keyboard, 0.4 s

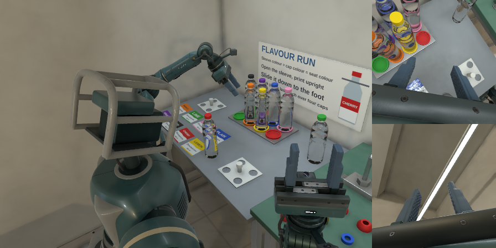R 166 284 327, 0 -100 1, 98 0 -19, 50. L 151 507 1045, 55 82 -14, -25 1 -97, 66. Base. Camera 788, -7 53 85, 99 13 0

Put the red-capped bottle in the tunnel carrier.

L> a78 r8 s38 e8
